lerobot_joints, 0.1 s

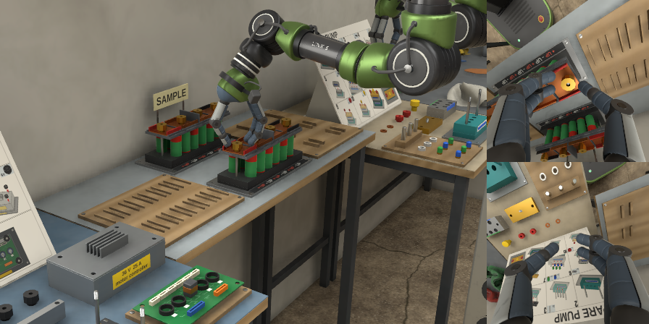R joints 29 -8 122 -40 -103 -112, 328 -438 1058, 0 1 -100, 35 94 1, 26, tips 0 -22 145, 12 21 146, -12 21 147. L joints -12 -9 107 -35 -78 -116, 439 205 963, 0 -1 -100, 64 77 -1, 34, tips 0 24 145, 12 -27 146, -12 -26 146. Torso joints 816. Base. Camera -234 1439 1463, 44 -82 -37, -88 -48 2
{"right_j1.pos": 29.2, "right_j2.pos": -8.3, "right_j3.pos": 121.7, "right_j4.pos": -40.4, "right_j5.pos": -102.9, "right_j6.pos": -111.8, "right_grip.pos": 21, "right_thumb_x.pos": 0.0, "right_thumb_y.pos": -22.5, "right_thumb_z.pos": 145.3, "right_index_x.pos": 11.5, "right_index_y.pos": 20.9, "right_index_z.pos": 146.3, "right_middle_x.pos": -11.5, "right_middle_y.pos": 21.2, "right_middle_z.pos": 146.6, "left_j1.pos": -12.2, "left_j2.pos": -9.4, "left_j3.pos": 106.6, "left_j4.pos": -34.9, "left_j5.pos": -78.4, "left_j6.pos": -116.3, "left_grip.pos": 27, "left_thumb_x.pos": 0.0, "left_thumb_y.pos": 24.4, "left_thumb_z.pos": 144.8, "left_index_x.pos": 11.5, "left_index_y.pos": -26.7, "left_index_z.pos": 146.0, "left_middle_x.pos": -11.5, "left_middle_y.pos": -26.5, "left_middle_z.pos": 146.3, "t1.pos": 815.9, "forward.pos": 0.0, "left.pos": 0.0, "turn_left.pos": 0.0}

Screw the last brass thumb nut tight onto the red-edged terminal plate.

{"right_j1.pos": 29.3, "right_j2.pos": -8.4, "right_j3.pos": 121.8, "right_j4.pos": -40.4, "right_j5.pos": -102.9, "right_j6.pos": -111.8, "right_grip.pos": 21, "right_thumb_x.pos": 0.0, "right_thumb_y.pos": -22.4, "right_thumb_z.pos": 145.5, "right_index_x.pos": 11.5, "right_index_y.pos": 21.2, "right_index_z.pos": 146.3, "right_middle_x.pos": -11.5, "right_middle_y.pos": 21.2, "right_middle_z.pos": 146.5, "left_j1.pos": -13.6, "left_j2.pos": -5.9, "left_j3.pos": 102.9, "left_j4.pos": -39.6, "left_j5.pos": -90.8, "left_j6.pos": -99.6, "left_grip.pos": 22, "left_thumb_x.pos": 0.0, "left_thumb_y.pos": 22.1, "left_thumb_z.pos": 145.0, "left_index_x.pos": 11.5, "left_index_y.pos": -22.7, "left_index_z.pos": 147.0, "left_middle_x.pos": -11.5, "left_middle_y.pos": -22.5, "left_middle_z.pos": 147.3, "t1.pos": 815.9, "forward.pos": 0.1, "left.pos": 0.0, "turn_left.pos": 0.0}
